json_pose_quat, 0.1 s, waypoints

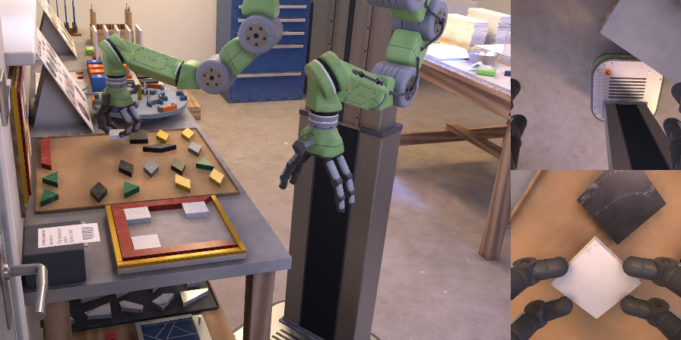R 261 -563 41, 0 0 -100, -20 98 0, 42, tips 19 -29 132, 18 29 131, -18 28 131, -18 -28 131. L 330 204 138, 0 0 -100, 0 -100 0, 126, tips 18 74 147, 18 -74 147, -18 -74 147, -18 74 147. Base. Camera 1304 841 682, -71 -59 -40, -65 76 5
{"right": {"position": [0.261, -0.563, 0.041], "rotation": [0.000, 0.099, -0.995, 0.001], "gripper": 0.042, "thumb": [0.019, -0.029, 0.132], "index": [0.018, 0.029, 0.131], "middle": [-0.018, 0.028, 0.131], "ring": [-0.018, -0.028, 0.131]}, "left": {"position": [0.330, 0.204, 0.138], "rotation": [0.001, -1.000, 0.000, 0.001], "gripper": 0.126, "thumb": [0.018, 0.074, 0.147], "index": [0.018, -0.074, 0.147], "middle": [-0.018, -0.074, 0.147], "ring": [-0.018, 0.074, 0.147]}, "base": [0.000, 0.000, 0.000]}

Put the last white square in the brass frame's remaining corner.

{"right": {"position": [0.285, -0.498, 0.055], "rotation": [0.001, 0.099, -0.995, -0.001], "gripper": 0.027, "thumb": [0.019, -0.019, 0.127], "index": [0.018, 0.014, 0.125], "middle": [-0.018, 0.014, 0.125], "ring": [-0.018, -0.014, 0.125]}, "left": {"position": [0.330, 0.205, 0.137], "rotation": [0.000, -1.000, 0.000, 0.000]}}
